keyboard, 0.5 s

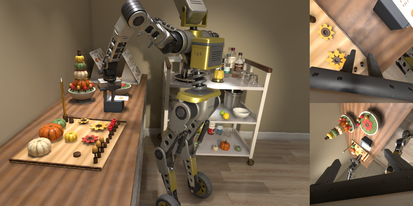R -76 125 1757, -45 65 -62, 65 71 28, 110. L -230 393 1109, -10 98 17, 86 0 51, 29. Base. Camera 520, 1 34 94, 100 -4 0

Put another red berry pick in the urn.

L> d39 f14 s102
